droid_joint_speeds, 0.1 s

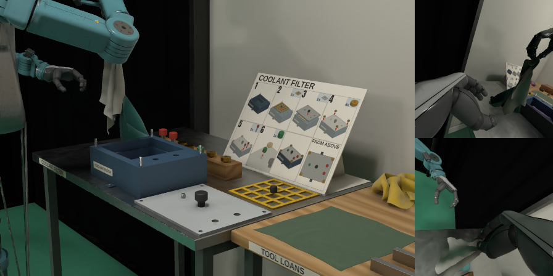R joints 69 18 -51 106 55 -91 24, 468 -11 344, 0 0 -100, 71 71 0, 0, tips 15 43 122, 21 56 125, 4 55 123. L joints 13 58 -29 98 129 -35 -15, 429 211 193, -12 -88 -46, -98 18 -9, 47, tips 15 -16 124, 21 -78 125, 4 -79 126. Torso joints 417. Base. Camera -447 -1663 511, 60 76 -24, 79 -62 0

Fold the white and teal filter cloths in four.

[0.00, 0.00, 0.00, 0.00, 0.00, 0.00, 0.00, 1.00, 0.000, 0.000, 0.000, 0.000, 0.000, 0.000, 0.000, 0.000, 0.000, 0.00, 0.00, 0.00, 0.00, 0.00, 0.00, 0.00, 0.51, 0.000, 0.000, 0.000, 0.000, 0.000, 0.000, 0.000, 0.000, 0.000, 0.000, 0.000, 0.000, 0.00]
